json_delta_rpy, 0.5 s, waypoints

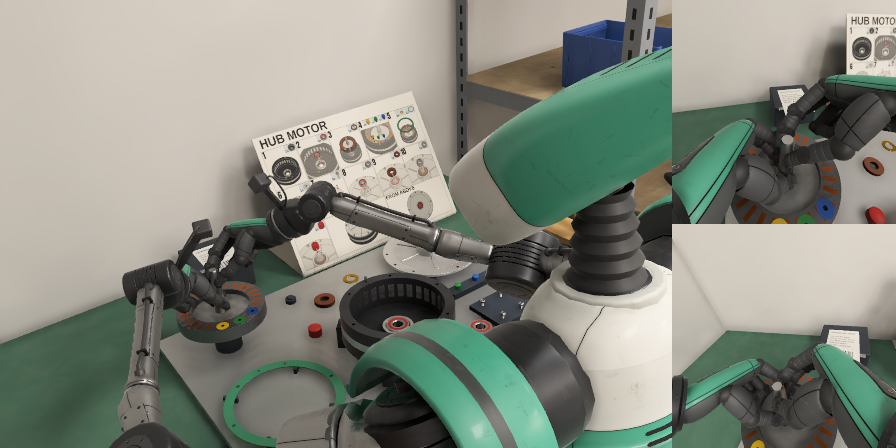R 673 162 153, -3 74 -68, 100 4 -1, 8, tips 14 34 124, 22 56 125, 6 57 125, -10 43 56, -22 42 51. L 670 165 108, 2 -61 -79, -100 -3 0, 12, tips 14 -33 124, 24 -59 124, 4 -62 125, -10 -42 56, -22 -41 51. Base. Camera -276 483 742, 76 -45 -46, -55 -83 -9

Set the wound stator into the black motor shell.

{"right": {"position": {"x": -2.2, "y": -3.3, "z": 12.0}, "rotation": {"roll": 0.7, "pitch": -0.2, "yaw": -0.1}, "grip": 0.00, "thumb": {"thumb_x": 6.8, "thumb_y": 40.0, "thumb_z": -22.0}, "index": {"index_x": -3.7, "index_y": -21.3, "index_z": -11.0}, "middle": {"middle_x": -1.5, "middle_y": -20.9, "middle_z": -11.5}, "ring": {"ring_x": -0.1, "ring_y": 0.3, "ring_z": -0.2}, "little": {"little_x": 0.5, "little_y": -0.5, "little_z": 0.7}}, "left": {"position": {"x": -0.6, "y": 2.8, "z": 8.0}, "rotation": {"roll": 0.2, "pitch": -0.2, "yaw": 0.2}, "grip": 0.00, "thumb": {"thumb_x": 6.0, "thumb_y": -40.6, "thumb_z": -22.4}, "index": {"index_x": -4.0, "index_y": 18.9, "index_z": -8.9}, "middle": {"middle_x": 0.4, "middle_y": 21.3, "middle_z": -11.3}, "ring": {"ring_x": -0.1, "ring_y": -0.2, "ring_z": -0.1}, "little": {"little_x": 0.7, "little_y": 0.8, "little_z": 0.7}}, "base": {"forward": 0.1, "left": -0.2, "turn_left": 0.0}}
